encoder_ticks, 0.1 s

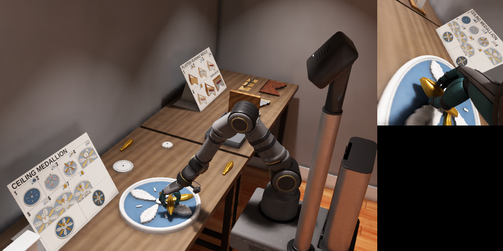R joints -21 31 -19 125 -66 -25 48, 467 78 62, 0 -1 -100, 87 50 0, 25, tips 13 20 104, 18 57 105, 3 58 106. Torso joints 586. Base. Camera -149 1229 1146, 38 -79 -48, -89 -45 4
1807,2406,1828,3470,1302,1760,2598,25,13,20,104,18,57,105,3,58,106,586,0,0,2048

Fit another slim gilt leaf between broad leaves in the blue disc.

1806,2454,1837,3425,1213,1703,2601,10,14,32,102,18,49,103,3,52,103,587,0,0,2048
